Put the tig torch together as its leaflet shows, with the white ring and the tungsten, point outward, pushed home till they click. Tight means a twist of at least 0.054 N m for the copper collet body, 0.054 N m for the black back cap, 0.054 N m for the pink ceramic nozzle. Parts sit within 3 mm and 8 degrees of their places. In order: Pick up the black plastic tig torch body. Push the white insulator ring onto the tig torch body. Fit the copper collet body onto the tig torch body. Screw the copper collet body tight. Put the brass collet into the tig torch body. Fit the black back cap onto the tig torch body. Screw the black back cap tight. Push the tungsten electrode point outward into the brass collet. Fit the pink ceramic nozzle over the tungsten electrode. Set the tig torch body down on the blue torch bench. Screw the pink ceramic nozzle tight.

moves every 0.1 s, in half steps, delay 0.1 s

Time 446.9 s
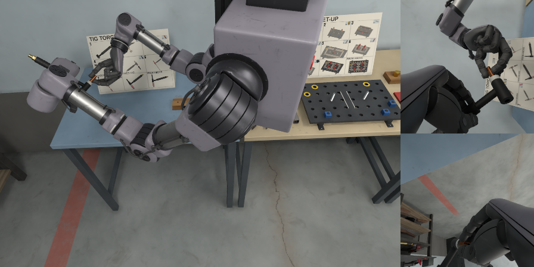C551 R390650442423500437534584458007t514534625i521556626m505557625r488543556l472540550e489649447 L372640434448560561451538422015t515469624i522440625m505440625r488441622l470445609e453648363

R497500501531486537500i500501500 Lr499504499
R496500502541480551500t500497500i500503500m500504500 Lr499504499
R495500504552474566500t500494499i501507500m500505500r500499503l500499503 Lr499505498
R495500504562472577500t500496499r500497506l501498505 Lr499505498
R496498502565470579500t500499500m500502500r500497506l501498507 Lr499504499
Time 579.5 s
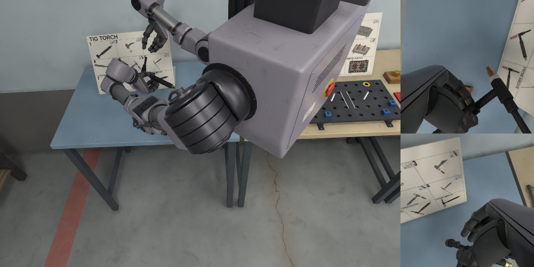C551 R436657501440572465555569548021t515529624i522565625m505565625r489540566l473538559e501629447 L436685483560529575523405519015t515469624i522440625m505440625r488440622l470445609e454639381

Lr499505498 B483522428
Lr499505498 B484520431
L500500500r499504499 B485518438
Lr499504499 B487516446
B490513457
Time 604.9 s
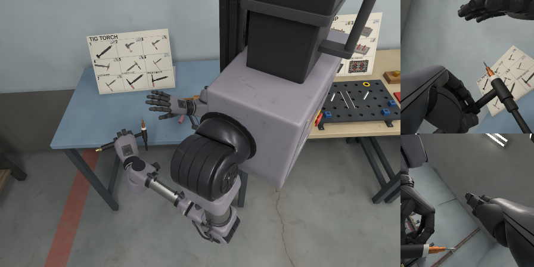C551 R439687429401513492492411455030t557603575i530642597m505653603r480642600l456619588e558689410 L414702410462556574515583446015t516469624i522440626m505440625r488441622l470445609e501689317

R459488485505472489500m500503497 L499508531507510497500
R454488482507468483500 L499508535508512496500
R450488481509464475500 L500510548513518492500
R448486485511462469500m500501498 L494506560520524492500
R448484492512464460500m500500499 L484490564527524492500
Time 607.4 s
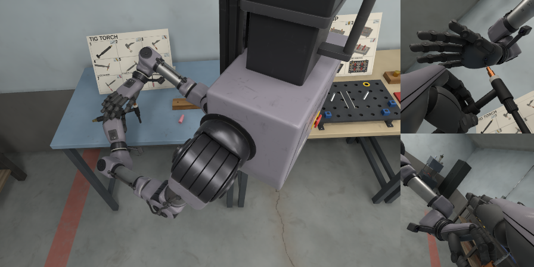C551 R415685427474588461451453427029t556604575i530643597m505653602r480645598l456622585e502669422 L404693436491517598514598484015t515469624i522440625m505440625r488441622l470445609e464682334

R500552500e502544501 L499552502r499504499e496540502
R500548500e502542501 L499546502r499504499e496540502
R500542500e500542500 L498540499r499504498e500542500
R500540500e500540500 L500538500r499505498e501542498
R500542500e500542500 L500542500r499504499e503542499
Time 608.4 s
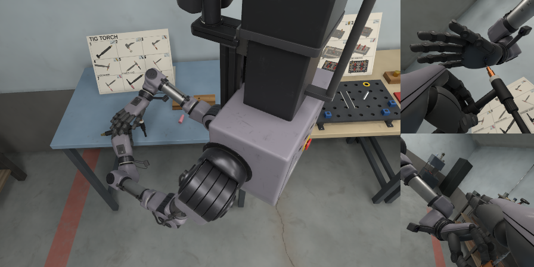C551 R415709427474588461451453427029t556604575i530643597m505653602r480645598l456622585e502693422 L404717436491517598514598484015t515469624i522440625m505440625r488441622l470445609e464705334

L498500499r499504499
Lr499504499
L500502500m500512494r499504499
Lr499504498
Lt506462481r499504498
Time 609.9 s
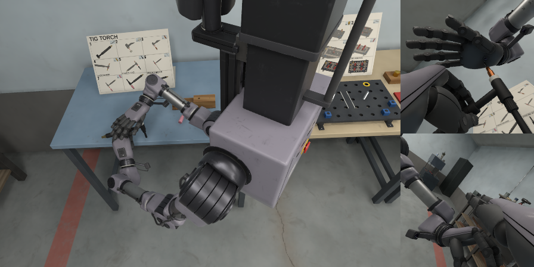C551 R415712423474588461451453427029t556604575i530643597m505653602r480645598l456622585e502696418 L404719435491511599514599491014t516469624i522440625m505440625r488441622l470445609e462707335

R500512500
R500510500
R500510500
R500508500
R500508500
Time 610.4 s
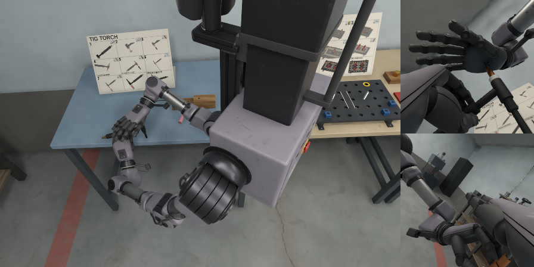C551 R415715423474588461451453427029t556604575i530643597m505653602r480645598l456622585e503696418 L404719434491507599514599494014t516469624i522440625m505440625r488441622l470445609e460706335

R500508500
R500508500
R500508500
R500510500
R501512498
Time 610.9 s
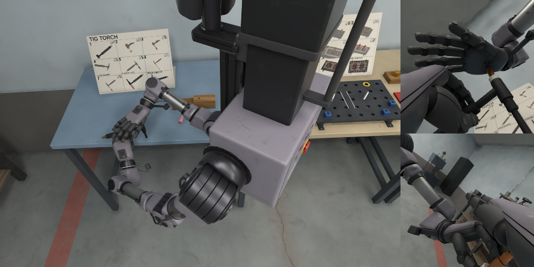C551 R415717423474588462451453426029t556604575i530643597m505653602r480645598l456622585e503696418 L404719435491507599514599494014t516469624i522440625m505440625r488441622l470445609e461706335

R501512498
R502514497
R504516498
R504518498
R504518498
R502518497
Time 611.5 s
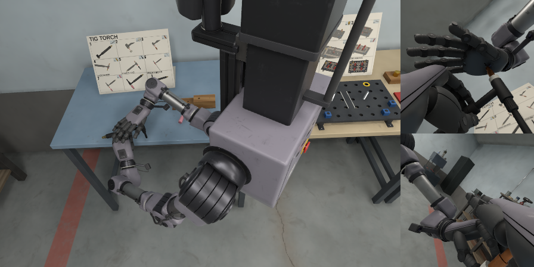C551 R415717424474589463451454426029t556604575i530643597m505653602r480645598l456622585e503697417 L404719435491508599514599494014t516469624i522440625m505440625r488441622l470445609e460706335

R503522495
R505522496
R501500498500500500500 L501500498
R502500497496500499500
Lt504462481m500511495r499504499
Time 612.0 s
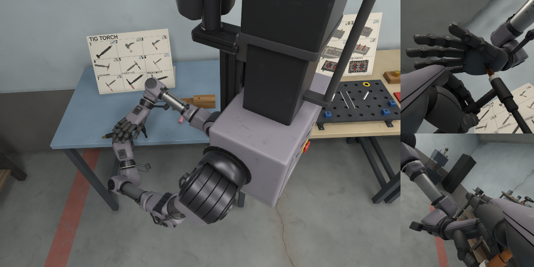C551 R415717424474590465451456425029t556604575i530643597m505653602r480645598l456622585e503696417 L404719434491507599514599494014t516469624i522440625m505440625r488441622l470445609e460706335

hold
Lr499504499
Lr499504498
Lr499505498
R503500499496500499500 Lr499504498
R504494498 Lr499504499
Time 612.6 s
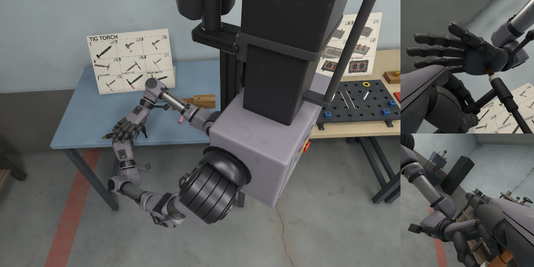C551 R415717423474589462451454426029t556604575i530643597m505653602r480645598l456622585e503696417 L404719434491507599514599494014t516469624i522440625m505440625r488441622l470445609e460706335

R501480498
R500462500 Lr499504499
R500444500 L500500500
R500434500 Lr499504498
R500430500 Lr499504498
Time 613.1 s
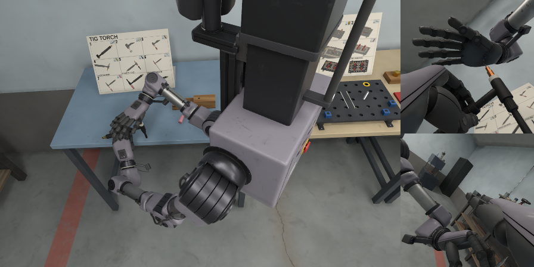C551 R416707423474588461451453427029t556604575i530643597m505653602r480645598l456622585e502696418 L404719434491507599514599494014t516469624i522440625m505440625r488441622l470445609e461706335

R498430499
R498440499 Lr499503499
R500454500
R500472500
hold
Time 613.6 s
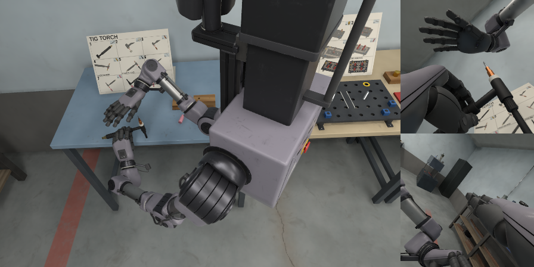C551 R416692423474588461451453427029t556604575i530643597m505653602r480645598l456622585e498692419 L404720434491508599514599494014t516469624i522440625m505440625r488441622l470445609e461706335

R500498500 Lr499504499
Lr499504499
Lr499504499
R500498500 L500496500
R500490500e502488501 L500488500e500488500
R500476500e502476501 L500476500e497472501
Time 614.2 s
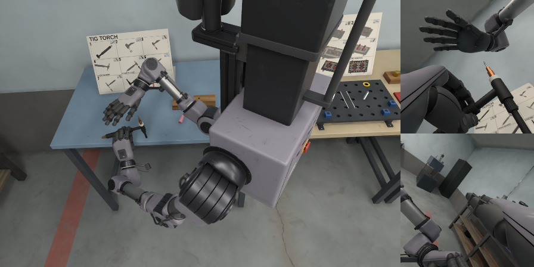C551 R416690423474588461451453427029t556604575i530643597m505653602r480645598l456622585e497691419 L404719434491508599514599494014t515469624i522440625m505440625r488441622l470445609e461706335

R499466502e502464501 L499464502r499504498e497462501
R499458502e500460500 L499456502r499505498e501462498
R500448500e497456501 L500446500r499504498e508464496
R500452500e499458502 L500454500r499504499e505464496
R498460499e500460500 L500458500r499504499e500460500
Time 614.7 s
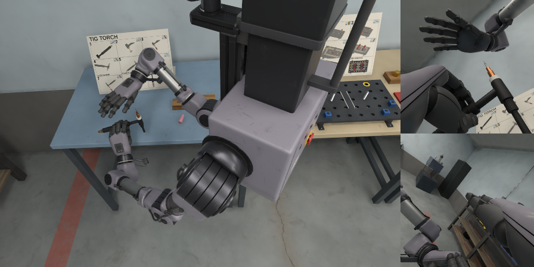C551 R416679423474588461451453427029t556604575i530643597m505653602r480645598l456622585e497681419 L404707434491508599514599494014t515469624i522440625m505440625r488441621l470445609e461697335

R500462500e500460500 L500460500r499504499e500458500
R500460500e500460500 L500458500e500458500
R500460500e500460500 L500460500e500460500
R500456500e500458500 L500456500e500460500
R500458500e500460500 L500458500e500460500
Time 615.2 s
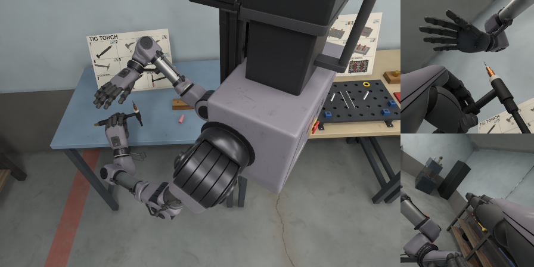C551 R416667423474588461451453427029t556604575i530643597m505653602r480645598l456622585e497670419 L404696434491508599514599494014t515469624i522440625m505440625r488441622l470445609e462686335

R500464500e502462501 L500462500e499460502
R500460500e500460500 L500460500e500460500
R500460500e500460500 L500460500r499504498e500460500
R499460502e500460500 L499460502r499504498e500460500
R500462500e502460501 L500460500r499504499e499460502
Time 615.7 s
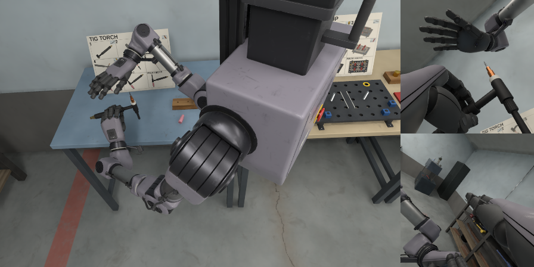C551 R416656423474588461451453427029t556604575i530643597m505653602r480645598l456622585e497659419 L404685434491508599514599494014t515469624i522440625m505440625r488441622l470445609e462675335

R500460500e500460500 L500458500r499503499e500458500
R498462499e501460498 L498462499r499504499e497458501
R498468499e503462499 L498468499e493456503
R500480500e504472501 L500478500e493464503
hold
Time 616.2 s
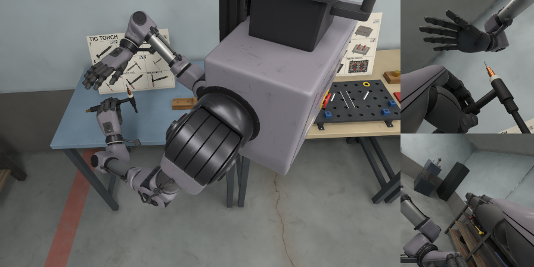C551 R415646423474588461451453427029t556604575i530643597m505653602r480645598l456622585e497648419 L404675434491507599514599494014t515469624i522440625m505440625r488441622l470445609e461663335

hold
R500498500 L500498500
hold
hold
hold
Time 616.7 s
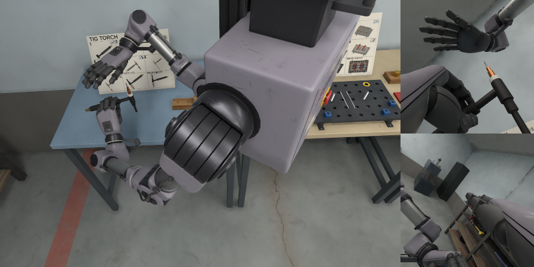C551 R415646423474588461451453427029t556604575i530643597m505653602r480645598l456622585e497646419 L404675434491508599514599494014t515469624i522440625m505440625r488441622l470445609e461661335

Rt508494503i500497505m500499502
Rt522471518i499489513m500489511r502480515l501495506
Rt516441536i497474522m500474519r506433521l508463519
Rt484416545i497472520m500460520r509403490l516427504
Rt445413533i497475515m500468513r506421453l515425471
Rt444441514m500479505r502462453l508456458
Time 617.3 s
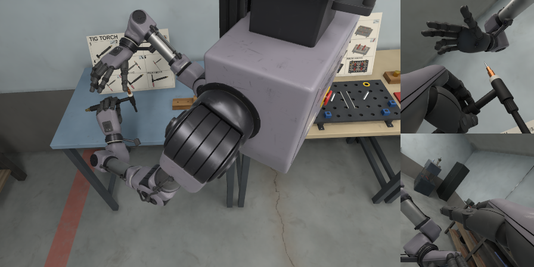C551 R415646423474588461451453427059t573549610i528620617m505627621r486577618l465582604e497646419 L404675434491508599514599494014t515469624i522440625m505440625r488441622l470445609e461661335

Rt467468500r500493476l502488470 Lt506461481r499504499
Rt487487497r500499493 Lr499504499
Rt494495498r500501495l500500496 Lr499504498
Lr499505498
R502500501t498502501i499495502m500499500l500500499 L500500500r499504499
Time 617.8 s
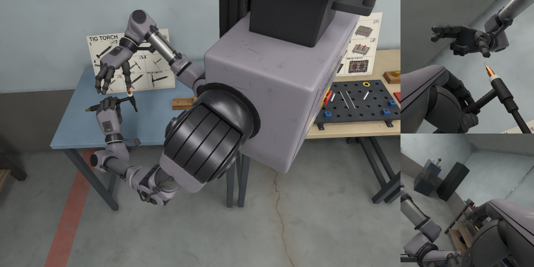C551 R415646423474588461451453427096t518488623i526606624m505606625r489540568l473538560e497646419 L404675434491508599514599494014t516469624i522440625m505440625r488441622l470445609e461661335

R510510514499506494500t499506502i499491502m500495500 L504508491498506496500r499503499
R521522530496514488500t499509501i499489501m500492500 L509516479495512489500r499504499
R533530544495520482500t499510501i499489500m500490500 L514524468493516486500
R543538555494524480500t500511500i499491499m500489500 L518532462489518483500
R550550562495530475500t500510500i499491500m500489500 L520536456487520480500
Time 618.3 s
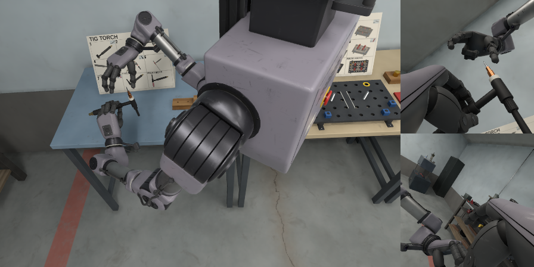C551 R420650429478589461440456433084t515497625i525593626m505598625r489540566l473538559e502650422 L406678430499511599520597489014t516469624i522440625m505440625r488441622l470445609e462663332

R556564568497538472500t500509500i499491500m500489500 L521540449485524476500
R547580562504544472500t500510500i499490500m500489500 L519540450480522472500
R534592554510546473500t500510500i499489500m500489500 L510536459473516472500
R528602545515548477500t500509500i499490500m500489500 L490526475466506475500
R528608540519548479500t500509500i500495500m500495500 L468512493466492480500
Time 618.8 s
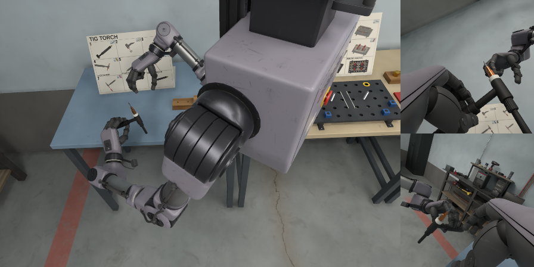C551 R433670446487594468412475461052t515512625i523578626m505581626r489540566l473538559e517659425 L412690417522527594538586467014t516469624i522440625m505440625r488441622l470445609e466666321

R536604533519548482500t500502500i500497500m500495500 L445488507473478490500
R546602533518548483500t500503500m500496500 L431468514479470498500
R555598529517546485500i500498500m500499500 L434458516483468503500
R562590526516544487500t500507499i500496499m500498499r500500498l500500499 L448456516488470507500
R564582523517540489500t500503500i500499500m500499500r500499500l500499500 L477472516489480505500
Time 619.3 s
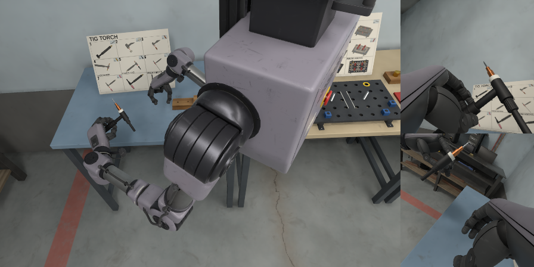C551 R445698456494599486400495502037t515520625i523572626m505572626r489540566l473538559e530667411 L397687418509547588553573456014t516469624i522440625m505440625r488441622l470445609e470667321

R558568517515532491500t500501500i500501500l500500501 L508498520490492501500
R547558512513524494500r500500501l500500501 L523514523489500498500
R533552508509516497500 L527518520489504498500
R516544501507508497500 L524516514492506497500
R504534501 L518512509494504498500
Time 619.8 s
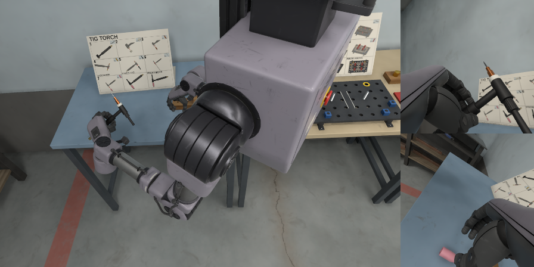C551 R460717462499600499405500530034t515522625i523571625m505571625r489540566l473537560e542670402 L398687423502556583555568452014t516469624i522440625m505440625r488441622l470445609e476668328

R498520499 L510508507497502498500
hold
hold
hold
R500506500500498500500
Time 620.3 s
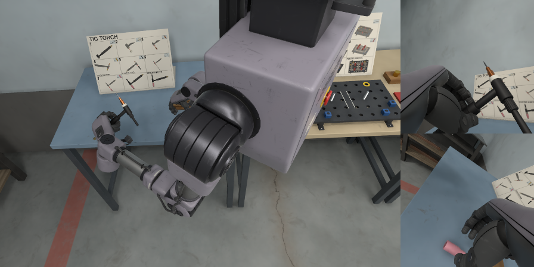C551 R460722462500600500405500531034t515522625i523572625m505571625r489540566l473537560e543670401 L400689425505558581555566449014t516469624i522440625m505440625r488441622l470445609e478668330

R500514500
R499522502500498500500
R499524502500498500500
R499526502500496500500
R500526500
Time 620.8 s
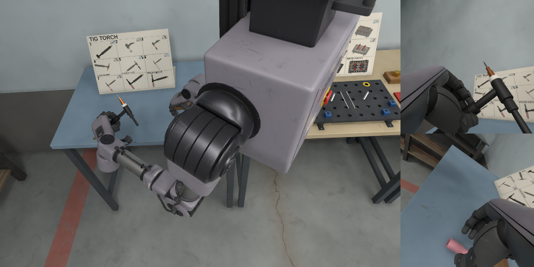C551 R460726462500600500404500529034t515522625i523572625m505571625r489540566l473537560e543670402 L400689425505558581555566449014t516469624i522440625m505440625r488441622l470445609e478668330

R500522500
R500518500500498500500
R499512502
R499510502
hold
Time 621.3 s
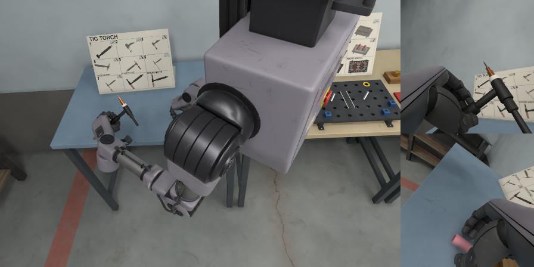C551 R460732462500600500404500527034t515522625i523572625m505571625r489540566l473537560e543670404 L400689425505558581555566449014t516469624i522440625m505440625r488441622l470445609e478668330

hold
hold
Rt500505500i500496500m500496500
Rt500506500i499495500m500495500
Rt500506500i499495500m500495500
Rt500506500i499494500m500494500
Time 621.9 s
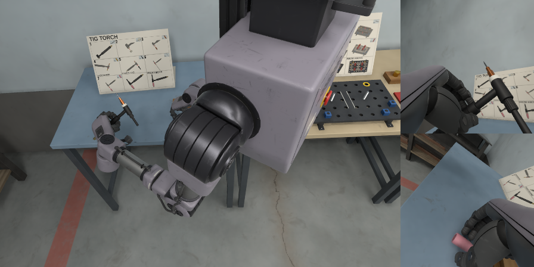C551 R460732462500600500404500527028t515526625i522568625m505568626r489540566l473537560e543670404 L400689425505558581555566449014t516469624i522440625m505440625r488441622l470445609e478668330

Rt500505500i499494500m500495500
Rt500505500i499494500m500494500
Rt500505500i499494500m500494500
Rt500504499i500498499m500498499
Rt501512496i500495498m500496497r500500498l500500498
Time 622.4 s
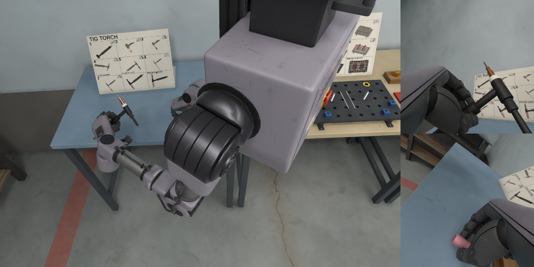C551 R460732462500600500404500527015t515531625i522561626m505561626r489540566l473537560e543670404 L400689425505558581555566449014t516469624i522440625m505440625r488441622l470445609e478668330

Rt502520493i499492497m500493496r500500497
Rt502521492i499490497m500491496r500500497l500500497
Ri499489496m500490496r500500497
Rr500500497l500500498
Rr500500497l500500498
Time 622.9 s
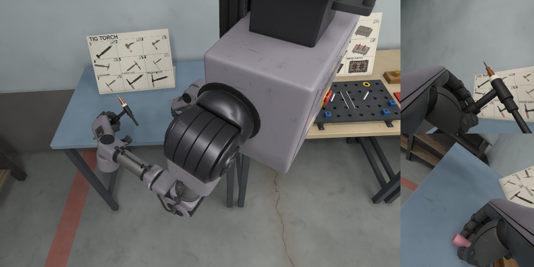C551 R460732462500600500404500527013t515533624i522561626m505561625r489540563l473538557e543670404 L400689425505558581555566449014t516469624i522440625m505440625r488441622l470445609e478668330

Rt503520493r500500497l500500498
R500488500 Lr499504498
R500466500500498500500r500501497l500501498 Lr499504498
R486448500501492506500 Lr499504499
R465440499503480514500 Lr499503499
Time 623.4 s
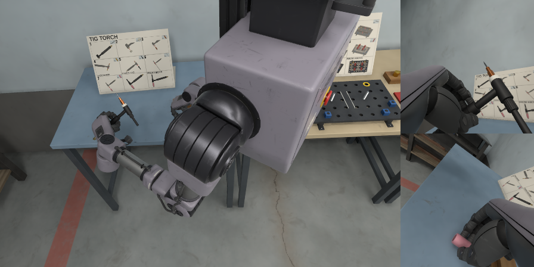C551 R460729462500600500404500527013t515533624i522560625m505560625r488541558l473538554e543670404 L400689425505558581555566449014t516469624i522440625m505440625r488441621l470445609e478668330

R445432497506468523500r500501499l500501498 Lr499503499
R431424495511460531500 Lr499504499
R421416493515452536500 Lr499504499
R419414492518452538500 Lr499504499
R419410492521452540500r500501499l500501499 Lr499504498
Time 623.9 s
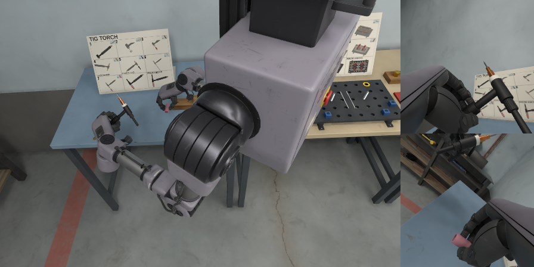C551 R444709461476597505403477494013t515533624i522560625m505560625r488542556l472539552e538669409 L400689425505558581555566449014t516469624i522440625m505440625r488441622l470445609e478668330

R419406492525450543500 Lr499504498
R422404492526452544500 Lr499504499
R423402490526454544500 Lr499503499
R428406486526456544500
R428404479525454545500 Lr499504499
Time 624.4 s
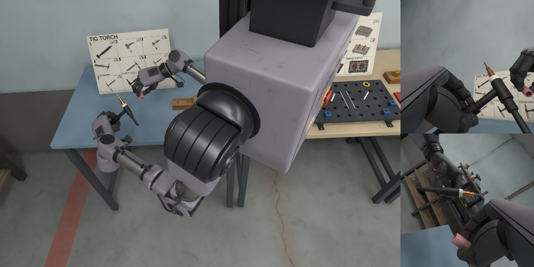C551 R421683458439579507431451446013t515533624i522560625m505560625r488543556l472540551e528665420 L400689425505558581555566449014t516469624i522440625m505440625r488441622l470445609e478668330

R434412473523456541500 Lt505461480r499504499
R442422469521458538500 Lr499504499
R455440466514462533500 Lr499504499
R473462465511470527500 Lr499504498
R491490470506482516500 L501500498i498521491r499504498
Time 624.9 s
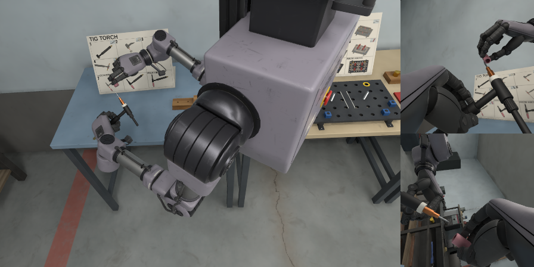C551 R403660450414550491479449417013t515533624i522560625m505560625r488543556l472540551e514655431 L400688425505558581555566449014t515469624i522440625m505440625r488441622l470445609e478668330

R505512477 Lr499504498
R512518486499498502500 Lr499503499
hold
hold
Lr499503499
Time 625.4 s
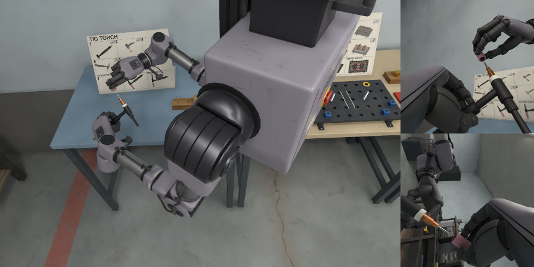C551 R403660444411544485489450414013t515533624i522560625m505560625r488543556l472540551e513656430 L401689424505558581555566449014t515469624i522440626m505440625r488441621l470445609e478668329

Lr499503499
R501502496 Lr499503499
R503508492501498498500 Lr499504499
R508514488502498497500 Lr499504499
R510518488 Lr499504499
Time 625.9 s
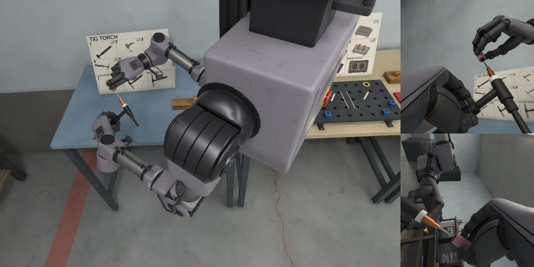C551 R404661444412545485490450414013t515533624i522560625m505560625r488543556l472540551e513656429 L400689424505558581555566449014t515469624i522440626m505440625r488440621l470445609e478668329

R513522484 Lr499504499
R513524484502500501500 Lr499504499
R513520487502500504500 Lr499504499
R512514489504502508500 Lr499504499
R510508492505504511500 Lr499504498
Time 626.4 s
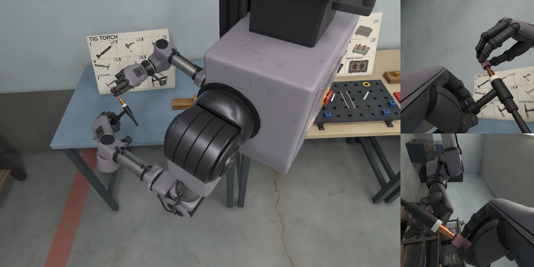C551 R407667440412544485490452413013t515533624i522560625m505560625r488543556l472540551e517659425 L400689424505558581555566449014t515469624i522440626m505440625r488441622l470445609e478668329

R506506494503502509500 Lr499505498
R503504495503502507500 Lr499504498
R502504497502502504500 Lr499503499
R504504498 Lr499503499
R503502499 Lr499503499
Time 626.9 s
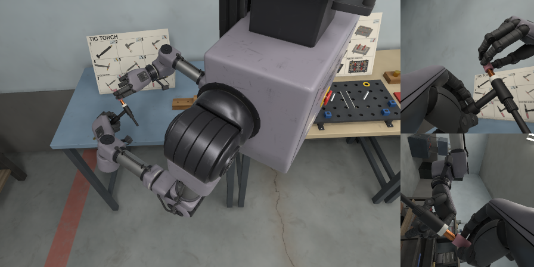C551 R409668438408539489491454412013t515533624i522560625m505560625r488543556l472540551e520662423 L400689424505558581555566449014t515469624i522440626m505440625r488441621l470445609e478668329

R500504500 Lr499504499
R498504499 Lr499504499
R497502498 Lr499504499
R496502499 Lr499504499
R497502501 Lr499504499
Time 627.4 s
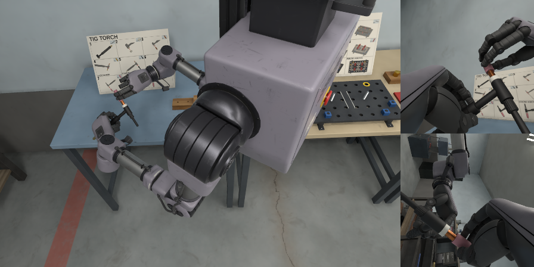C551 R409669438408538489491454412013t515533624i522560625m505560625r488543556l472540551e521662422 L400689424505558581555566449014t515469624i522440626m505440625r488440622l470445609e478668329

R501502503 Lr499504499
Lr499504498
R498500499498498496500 Lr499505498
R497500498497496491500 Lr499504499
R497500501495496489500 Lr499504499
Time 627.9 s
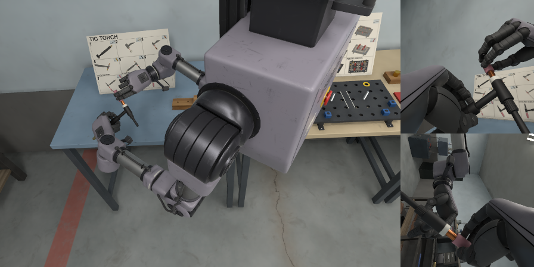C551 R409669438409539489491454412013t515533624i522560625m505560625r488543556l472540551e520661423 L401689424505558581555566449014t515469624i522440625m505440625r488440621l470445609e478668329

R499500502494498491500 Lr499504499
R502500501497498493500 Lr499505498
R501500498498498496500 Lr499505498
R501502498 Lr499505498
Lr499504499
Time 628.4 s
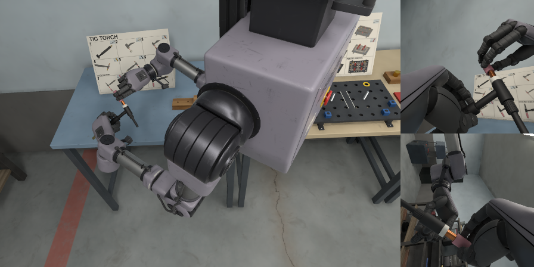C551 R409669438412545485490451413013t515533624i522560625m505560625r488543556l472540551e518660424 L401689424505558581555566449015t515469624i522440625m505440625r488440622l470445609e478668329

Lr499504499
Lt507461481r499505498
Lr499505498
Lr499505498
R499498502 Lr499504499
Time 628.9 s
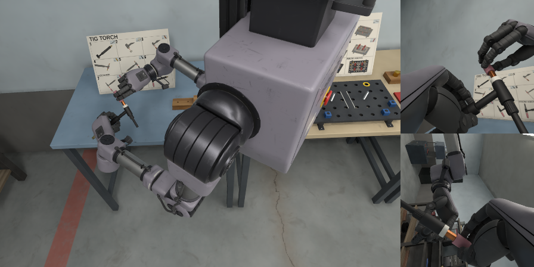C551 R409670438412545484490451414013t514533624i522560625m505560625r488543556l472540551e518660424 L400689424505558581555566449015t515469624i522440625m505440625r488440622l470445609e478668329

R498494503 Lr499504499
R495494504 L499498502500500500500r499504499
R498494503 Lr499505498
Lr499504499
R503502499 Lr499504499
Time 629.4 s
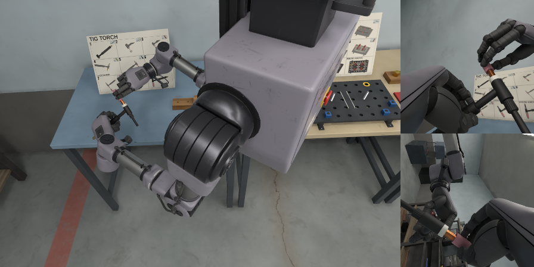C551 R408668439412545484490451414013t515533624i522560625m505560625r488543556l472540551e518660425 L400688425505558581555566449015t515469624i522440626m505440625r488440622l470445609e478668330

Lr499504499
R498502499 Lr499504499
R499500502 Lr499504498
R502500501 Lr499504498
R503498499 Lr499504499
